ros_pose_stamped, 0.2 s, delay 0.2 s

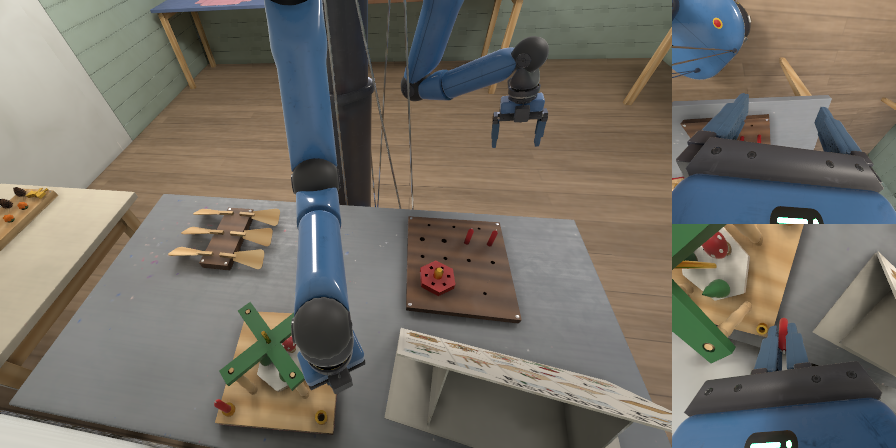R 554 -445 114, -1 1 -100, 13 99 1, 13. L 310 287 173, 19 6 -98, 73 66 18, 94. Base. Camera 717 -487 721, -59 28 -76, 51 86 -8
right_pose: {position: {x: 0.5540, y: -0.4453, z: 0.1137}, orientation: {x: -0.067, y: -0.998, z: -0.004, w: 0.004}}
right_gripper: {position: 0.0128}
left_pose: {position: {x: 0.3101, y: 0.2873, z: 0.1730}, orientation: {x: 0.409, y: 0.907, z: 0.065, w: 0.073}}
left_gripper: {position: 0.0940}
base: {forward: 0.0000, left: 0.0000, turn_left: 0.000}

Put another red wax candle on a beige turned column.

right_pose: {position: {x: 0.5766, y: -0.5013, z: 0.0851}, orientation: {x: -0.085, y: -0.996, z: 0.000, w: 0.000}}
right_gripper: {position: 0.0000}
left_pose: {position: {x: 0.3100, y: 0.2873, z: 0.1730}, orientation: {x: 0.409, y: 0.907, z: 0.065, w: 0.073}}
base: {forward: -0.0001, left: -0.0001, turn_left: 0.000}
